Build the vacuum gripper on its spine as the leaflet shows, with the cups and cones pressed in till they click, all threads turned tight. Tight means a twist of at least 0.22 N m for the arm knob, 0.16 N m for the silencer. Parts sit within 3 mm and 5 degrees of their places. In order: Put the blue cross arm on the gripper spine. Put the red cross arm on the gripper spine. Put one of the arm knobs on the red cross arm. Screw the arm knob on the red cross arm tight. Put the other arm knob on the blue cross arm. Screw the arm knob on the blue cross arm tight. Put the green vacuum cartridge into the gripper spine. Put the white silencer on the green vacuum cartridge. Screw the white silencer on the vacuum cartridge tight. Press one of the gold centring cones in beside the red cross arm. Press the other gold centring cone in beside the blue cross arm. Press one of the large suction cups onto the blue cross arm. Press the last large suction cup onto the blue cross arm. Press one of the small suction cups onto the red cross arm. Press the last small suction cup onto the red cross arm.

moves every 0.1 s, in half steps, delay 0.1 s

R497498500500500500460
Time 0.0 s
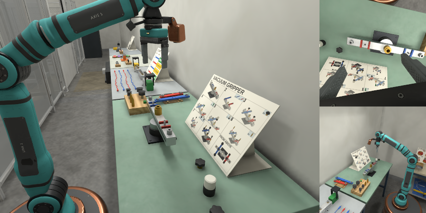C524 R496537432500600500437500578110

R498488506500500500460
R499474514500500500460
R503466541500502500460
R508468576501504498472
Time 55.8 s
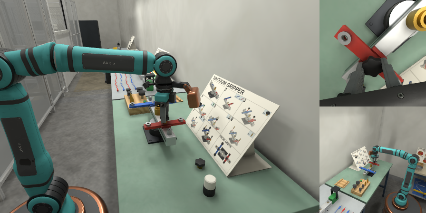C524 R506593426500600500539500592033

R497498499500638500500
R497498500500638500500
R497498501500636500500
R497498501500636500500
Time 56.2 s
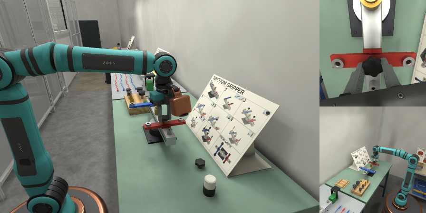C524 R506593425500600500594500535033

R498498500502636500500
R498498500502636500500
R498498500502636500500
R498498501502636499500
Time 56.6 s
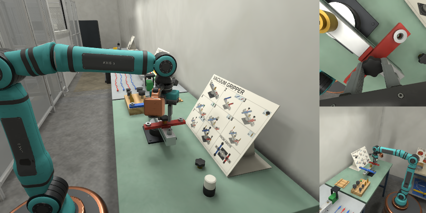C524 R506593425500600500590500457033

R497498500500608500500
R497498500500566500500
hold
hold
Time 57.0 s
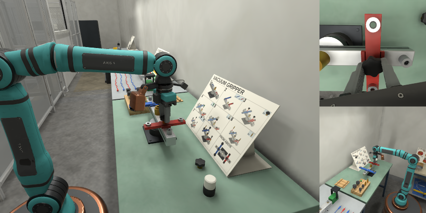C524 R506593426500600500545500411033

hold
R498498499500500500517
hold
hold
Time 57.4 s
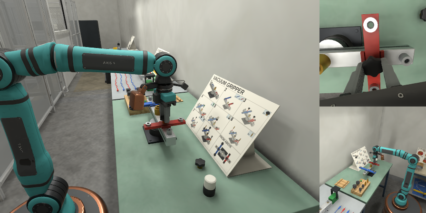C524 R506593426500600500542500409037

hold
hold
R497498501501472498500
R497498501501428498500
R497498501500388500500
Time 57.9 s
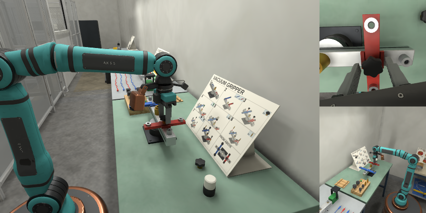C524 R506593425500600500549500413050

R497496501500368500500
R497496500500364500500
R497496500500364500500
R496498500499364498500
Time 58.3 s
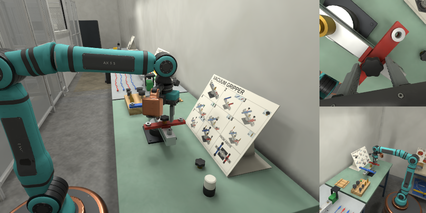C524 R506593426500600500595500470050

R498498500500364498500
R496498500500364498500
R498498500500364500500
R497498501500364500500
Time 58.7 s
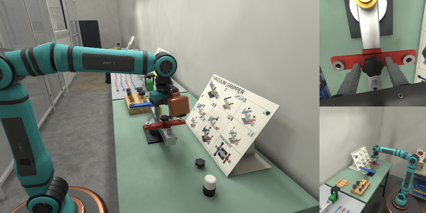C524 R506593426500600500588500548050

R497498501500364500500
R497496500501364499500
R497496499501364497500
R497496499501364497500
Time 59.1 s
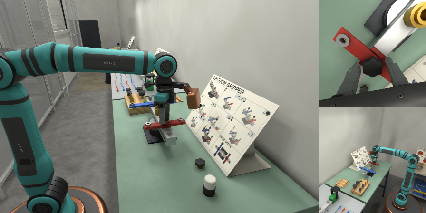C524 R506593426499600500527500596050

R498498500500364498500
R498498500500364500500
R498498500500364500500
R498498499500364500500
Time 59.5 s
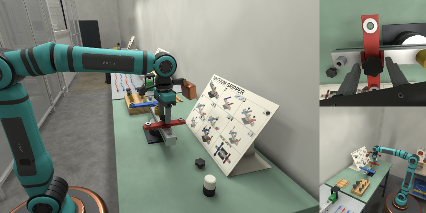C524 R506593426500600500449500586050

R497498500500364500500
R497498500500364500500
R497498499500364500500
R497498499500364500500
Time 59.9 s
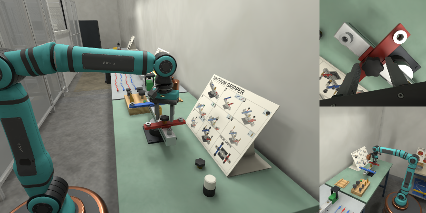C524 R506593426500600500403500523050

R498496500500364500500
R498496502500364502500
R498496501499364502500
R497498501500392500500
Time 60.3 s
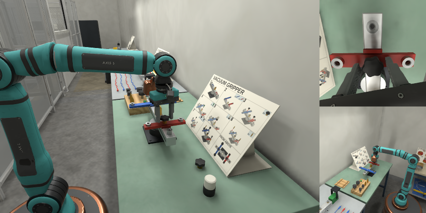C524 R506593426500600500416500445050

R497498500500434500500
hold
R497498500
hold
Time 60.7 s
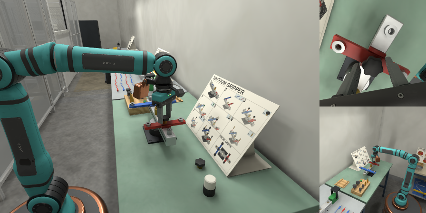C524 R506593426500600500444500417050

R497498499500502500460
R497498499500502500460
R497498499500500500462
hold
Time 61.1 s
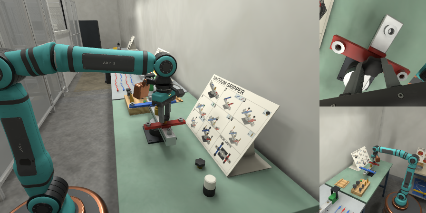C524 R506593426500600500443500418033

R497498499500500500500
R497498499500528500500
R497498499500568500500
R497498500500606500500
R497498500500624500500
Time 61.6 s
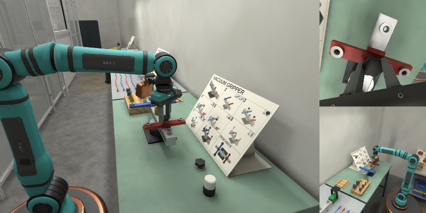C524 R506593426500600500427500432033

R497498500500630500500
R498498499500630500500
R498498499500630500500
R498498500500630500500
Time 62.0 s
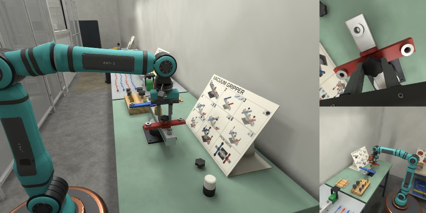C524 R506593426500600500400500501033

R498498500500630500500
R497498499500630500500
R497498499500630500500
R497498500500630500500
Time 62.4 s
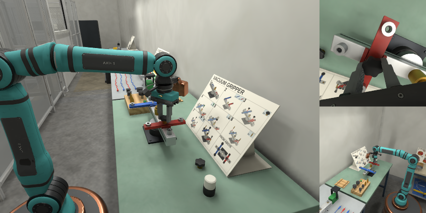C524 R506593426500600500429500570033

R497498500500630500500
R497498501500630500500
R498498499500630500500
R498498500500630500500
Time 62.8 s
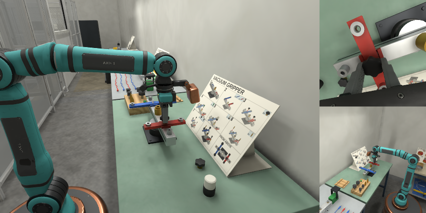C524 R506593426500600500498500600033

R498498500500630500500
R498498499500630500500
R497498499500630500500
R497498500500630500500
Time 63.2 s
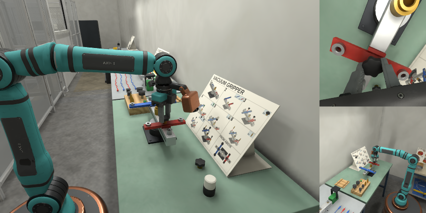C524 R506593426500600500568500573033

R497498500500630500500
R497498501500630500500
R498498499500630500500
R498498500500630500500
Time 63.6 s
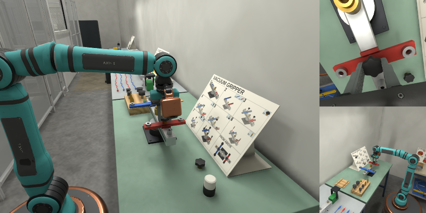C524 R506593426500600500600500505033

R498498500500604500500
R498498500500562500500
hold
hold
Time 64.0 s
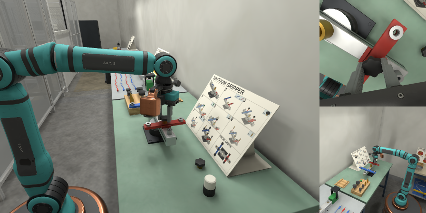C524 R506593426500600500588500452033

hold
R497498499500500500517
hold
hold
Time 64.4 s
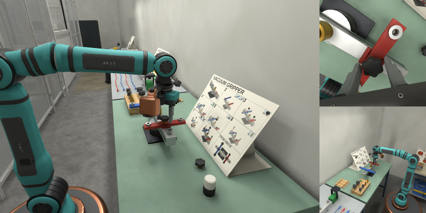C524 R506593426500600500587500451051

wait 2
R498498501500476500500
R498498501500438500500
R498496501500404500500
R496496500502388499500
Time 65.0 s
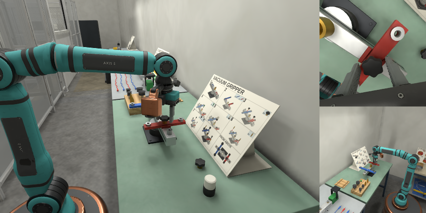C524 R506594426500600500593500462050

R496496499501384498500
R496498500500382498500
R498498500500406498500
R498498501500442500500
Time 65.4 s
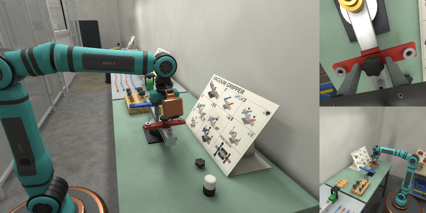C524 R506593425500600500596500528050

R498496499500478500500
hold
hold
R497498501500502500460
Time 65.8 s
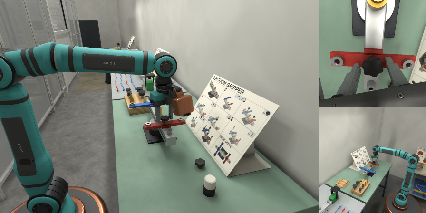C524 R506593425500600500586500552050

R497498501500502500460
R497498501500500500464
hold
hold
R497498501500524500500
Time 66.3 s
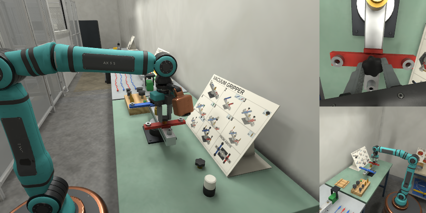C524 R506593425500600500586500551033

R497498501500558500500
R497498501500586500500
R497498501500590500500
R498498501500578500500
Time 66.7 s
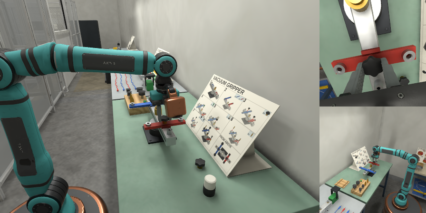C524 R506593425500600500598500521033

R498498502500562500500
R498498500500544500500
hold
hold
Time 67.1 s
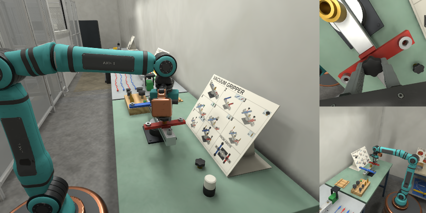C524 R506593425500600500599500486033

hold
R498498500500502500521
hold
hold
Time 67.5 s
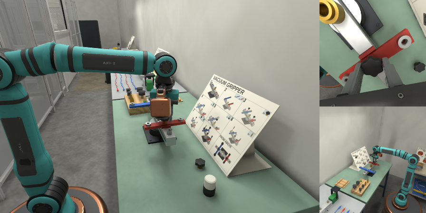C524 R506593425500600500599500484050

hold
hold
R496488501
R496472501
R508454489500494500500
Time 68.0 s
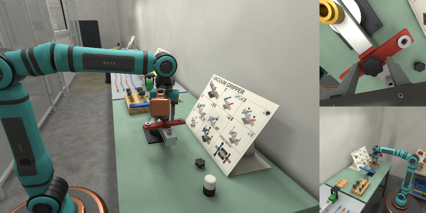C524 R506593426500600500599500484054

R526442471500486500500
R550452447500472500500
R571472428500458500500
R582500414500446498500
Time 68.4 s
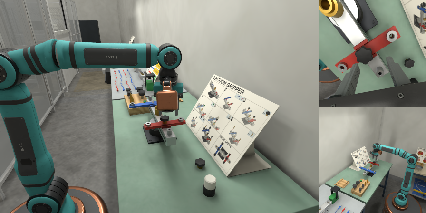C524 R511585420500600500600500494054

R587526409500438498500
R583548414500432498500
R576564420498430500500
R570580427498432500500
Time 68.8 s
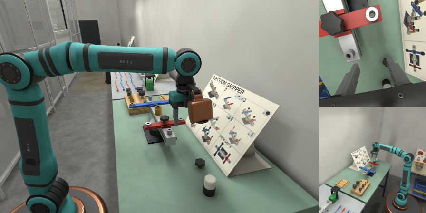C524 R526589406500600501595500530054

R561590433499436497500
R551598445499442497500
R537600459499452497500
R523590475498468499500
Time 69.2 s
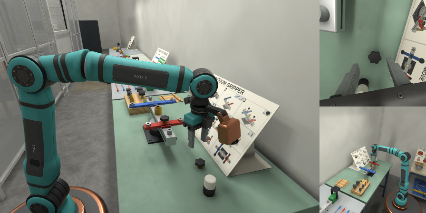C524 R537605395500600500578500563054

R512570486498482499500
R503544494
hold
hold
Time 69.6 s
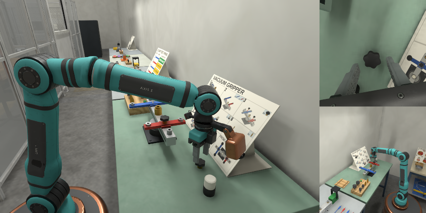C524 R539617392500600500570500571054

hold
R496500501
R497510500
R496524499
R496532499
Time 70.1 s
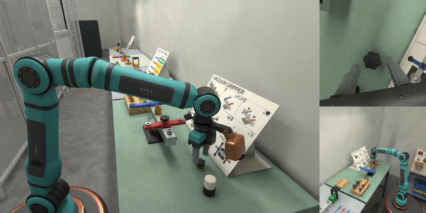C524 R539618392500600500570500571054

R497532500
R497522500
hold
hold
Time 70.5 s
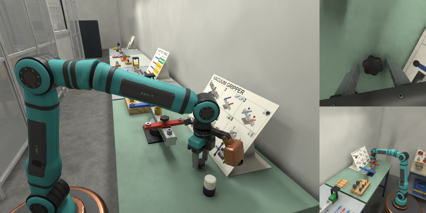C524 R539623392500600500570500571054

hold
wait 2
R499496501501500499460
R499496501501500499460
R497496500500500500460
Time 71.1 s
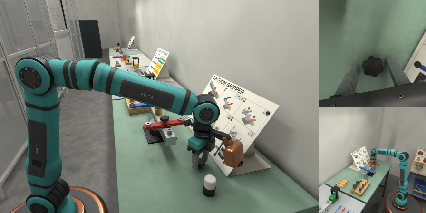C524 R539624392500600500570500571051

R497498500500500500466
hold
hold
R497488500
R497472500500498500500
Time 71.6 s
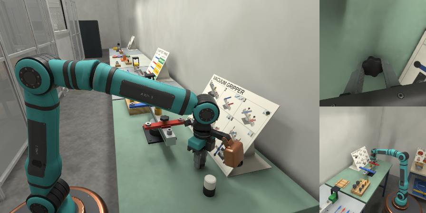C524 R539624392500600500570500571033

R493446507500486500500
R489420517500470500500
R479402534500448500500
R471392552500430500500
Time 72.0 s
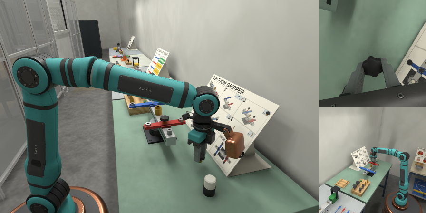C524 R538615393500600500563500578033

R462392566500414500500
R454398580500404500500
R450408588500396500500
R448420594502390500500
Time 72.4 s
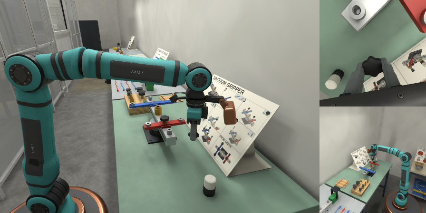C524 R532597405500600499517501598033

R447432596502388500500
R445442596502388502500
R445450598500388500500
R444460600502388501500
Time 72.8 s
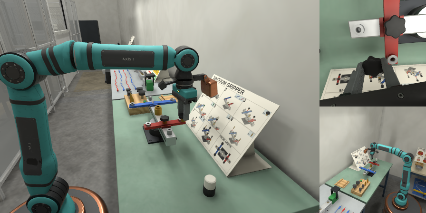C524 R523586421500600499453501588033

R443470601502386501500
R441482603501386501500
R442490607501386502500
R439496610501388502500
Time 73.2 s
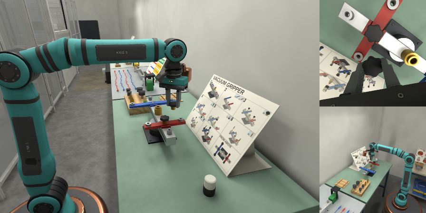C524 R514581438500600499408501540033

R437500612501388502500
R436500616500390500500
R434500618502394500500
R433500621502400500500
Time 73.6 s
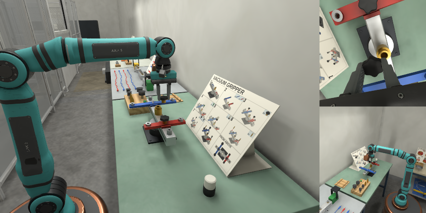C524 R504581457501600499403500475033

R436508616501412503500
R442516610501426503500
R453528586502448501500
R470536556502470501500
